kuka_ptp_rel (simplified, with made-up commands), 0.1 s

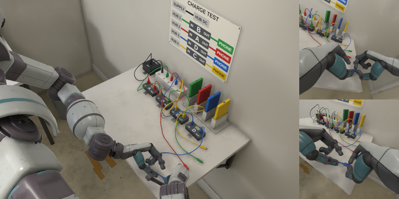R joints 51 85 -81 122 43 -17 53, 446 -327 841, -8 34 -94, 97 23 0, 0, tips 24 44 134, 27 71 136, 9 56 79. L joints 50 19 -94 116 -21 -67 144, 433 -270 874, 18 -82 -55, -97 -25 5, 12, tips 22 -35 153, 23 -80 155, 9 -54 93. Torso joints 543. Base. Camera 73 -696 1882, 41 55 -73, 80 -60 0

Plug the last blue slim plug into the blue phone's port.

L: PTP_REL {A1 -1.95, A2 -0.84, A3 0.29, A4 -1.84, A5 -3.52, A6 0.59, A7 2.24}
L: GRIP(11.5)
